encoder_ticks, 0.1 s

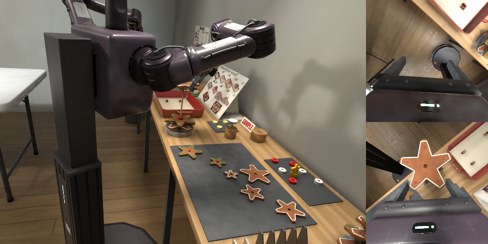R joints 116 35 -101 100 -68 43 -131, 443 -29 276, -22 42 -88, 89 45 -1, 98. L joints -1 129 2 117 -70 34 127, 384 404 254, 0 0 -100, 5 -100 0, 110. Torso joints 766. Base. Camera -368 -758 555, 66 64 -40, 72 -68 10
3367,2441,900,3185,1271,2533,553,98,2034,3513,2071,3376,1246,2435,3488,110,766,0,0,2048

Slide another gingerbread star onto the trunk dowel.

3356,2388,896,3135,1281,2528,552,93,2034,3513,2072,3377,1246,2435,3489,110,766,0,0,2048
